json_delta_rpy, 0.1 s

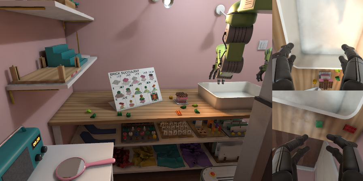R 520 -449 141, -1 0 -100, 97 25 -1, 46, tips 18 -31 146, 18 31 147, -18 31 146, -18 -31 147. L 493 18 166, 0 0 -100, -100 0 0, 125, tips 18 71 147, 18 -70 147, -18 -70 147, -18 70 147. Base. Camera -792 812 562, 94 -8 -34, -8 -100 0

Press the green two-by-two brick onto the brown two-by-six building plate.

{"right": {"position": {"x": 0.5, "y": 3.0, "z": -23.7}}, "left": {"position": {"x": 0.3, "y": -0.4, "z": -0.1}, "grip": 0.84, "thumb": {"thumb_x": 0.0, "thumb_y": -1.7, "thumb_z": -0.8}, "index": {"index_x": 0.0, "index_y": 2.9, "index_z": -0.7}, "middle": {"middle_x": 0.0, "middle_y": 1.9, "middle_z": -0.7}, "ring": {"ring_x": 0.0, "ring_y": -1.9, "ring_z": -0.7}}}
